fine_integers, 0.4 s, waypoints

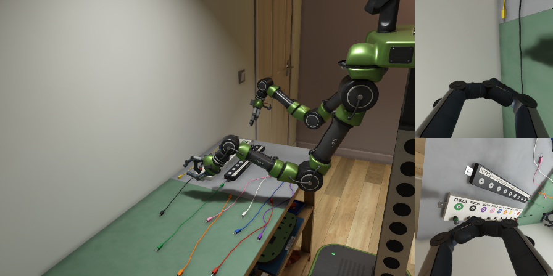R 683 -226 955, 8 55 -83, -50 74 45, 0, tips 0 -18 145, 12 -22 98, -12 20 147. L 719 395 944, 94 15 -29, -32 24 -92, 0, tips 0 18 146, 12 21 97, -12 -20 147. Base. Camera -52 1424 1624, 50 -78 -39, -85 -52 -7
68311,-22575,95547,-7018,27179,7933,0,0,-1762,14538,1152,-2218,9799,-1152,1955,14655,71865,39484,94410,-12775,14613,-7614,0,0,1765,14601,1152,2145,9736,-1152,-1955,14683,0,0,0

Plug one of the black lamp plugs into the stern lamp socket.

68326,-22587,95534,-7018,27179,7935,27,0,-1734,14530,1151,-2228,9772,-1152,1968,14650,72963,44142,94048,-15577,9325,-7525,31,0,1805,14559,1151,2138,9784,-1151,-1915,14679,1,-3,-2
